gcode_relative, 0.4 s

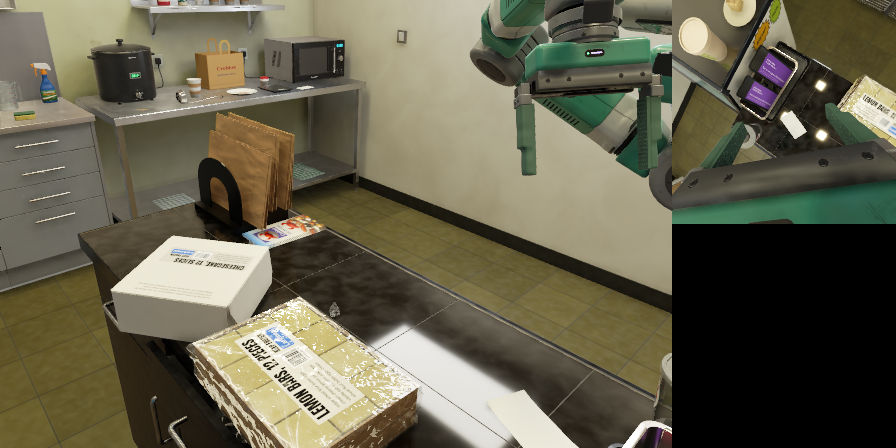R 391 -18 478, 22 33 -92, 70 -71 -9, 110. Base. Camera 928 183 641, -60 -67 -43, -75 66 1

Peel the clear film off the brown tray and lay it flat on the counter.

M100 (base) 25.8 -0.4 -3.7
